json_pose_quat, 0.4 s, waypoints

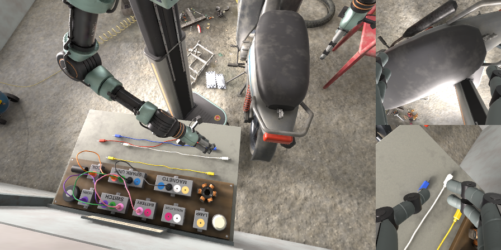R 352 -259 89, 55 35 -76, 83 -31 46, 22, tips 0 -20 145, 12 19 146, -12 20 147. L 502 326 221, 0 0 -100, 0 -100 0, 126, tips 0 75 145, 12 -74 147, -12 -74 147. Base. Camera 501 -447 844, -32 24 -91, 76 64 -10
{"right": {"position": [0.352, -0.259, 0.089], "rotation": [0.037, 0.734, 0.585, 0.345], "gripper": 0.022, "thumb": [0.000, -0.020, 0.145], "index": [0.012, 0.019, 0.146], "middle": [-0.012, 0.020, 0.147]}, "left": {"position": [0.502, 0.326, 0.221], "rotation": [0.000, 1.000, 0.000, -0.001], "gripper": 0.126, "thumb": [0.000, 0.075, 0.145], "index": [0.012, -0.074, 0.147], "middle": [-0.012, -0.074, 0.147]}, "base": [0.000, 0.000, 0.000]}

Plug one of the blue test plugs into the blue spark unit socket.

{"right": {"position": [0.354, -0.242, 0.038], "rotation": [0.004, 0.786, 0.450, 0.424]}, "left": {"rotation": [0.000, 1.000, 0.000, -0.002]}}
